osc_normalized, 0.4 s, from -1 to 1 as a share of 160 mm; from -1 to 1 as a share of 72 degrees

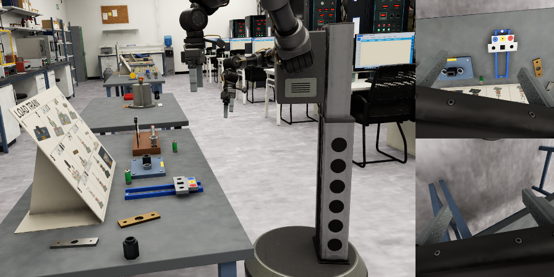R 373 -373 845, 3 47 -88, -34 83 44, 110. L 401 417 1091, 0 0 -100, 0 100 0, 110. Base. Camera 185 1666 1242, 14 -96 -25, -99 -14 -5

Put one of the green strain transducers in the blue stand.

[0.124, 0.404, -0.014, -0.026, -0.067, 0.255, -1.00, 0.000, 0.000, 0.000, 0.000, 0.000, 0.000, -1.00, 0.000, 0.000, 0.000]
